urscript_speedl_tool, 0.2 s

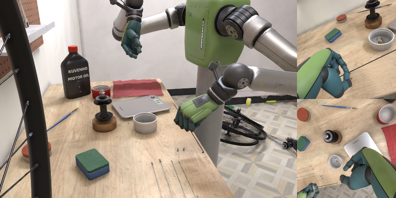R -45 211 956, 42 52 -74, -56 79 25, 3, tips 15 33 124, 16 60 125, 6 44 75, -10 40 66, -21 39 59. L 120 394 708, -8 96 26, 97 1 26, 0, tips 18 -39 106, 20 -51 108, 7 -45 65, -10 -41 58, -21 -41 52. Camera 469, 0 38 92, 100 0 0

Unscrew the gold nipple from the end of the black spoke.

speedl(in_tool([0.000, 0.000, 0.000, 0.00, 0.00, 0.00]), a=5) # right
rq_move(245) # right
set_thumb([0.000, 0.000, 0.000]) # right
set_index([0.000, 0.000, 0.000]) # right
set_middle([0.000, 0.000, 0.000]) # right
set_ring([0.000, 0.000, 0.000]) # right
set_little([0.000, 0.000, 0.000]) # right
speedl(in_tool([0.135, -0.054, -0.035, 0.10, 0.40, -0.22]), a=5) # left
rq_move(255) # left
set_thumb([0.000, 0.000, 0.000]) # left
set_index([0.000, 0.000, 0.000]) # left
set_middle([0.000, 0.000, 0.000]) # left
set_ring([0.000, 0.000, 0.000]) # left
set_little([0.000, 0.000, 0.000]) # left
